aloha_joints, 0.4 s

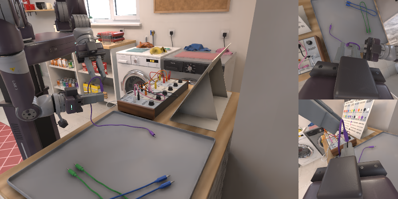R joints 52 49 68 75 -91 -84 -12, 367 -220 1006, 76 65 -9, 65 -76 -1, 2. L joints -53 31 25 106 7 -23 -3, 363 -199 1076, 42 -49 -76, -75 -66 0, 24. Torso joints 875. Base. Camera 655 -825 1286, -16 89 -42, 99 16 -3
[-0.928, 0.538, 0.439, 1.858, 0.119, -0.397, -0.050, 0.26, 0.903, 0.858, 1.185, 1.312, -1.591, -1.470, -0.210, 0.02, 0.875, 0.000, 0.000, 0.000]

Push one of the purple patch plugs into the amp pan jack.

[-0.920, 0.658, 0.432, 1.740, 0.106, -0.392, -0.045, 0.26, 0.902, 0.856, 1.186, 1.315, -1.591, -1.469, -0.212, 0.00, 0.876, 0.000, 0.000, 0.000]
